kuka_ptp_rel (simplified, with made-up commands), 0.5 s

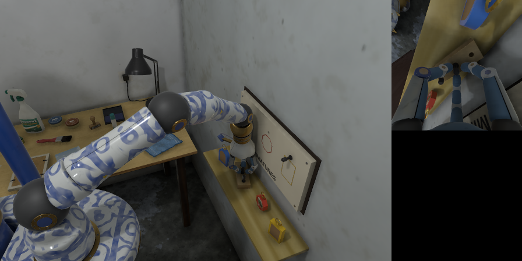R joints -23 62 20 66 -25 50 29, 575 336 47, 10 2 -100, 94 32 10, 20, tips 0 -18 146, 15 9 147, -16 9 147. Torso joints 510. Base. Camera 395 -403 820, 1 79 -62, 100 -5 -4

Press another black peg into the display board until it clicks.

PTP_REL {A1 -0.17, A2 0.68, A3 -0.23, A4 -0.11, A5 -0.09, A6 -0.60, A7 0.12}
GRIP(3.3)
SET_thumb({thumb_x 0.0, thumb_y 7.0, thumb_z 0.9})
SET_index({index_x -8.3, index_y -5.3, index_z 0.2})
SET_middle({middle_x 8.0, middle_y -4.5, middle_z 0.1})
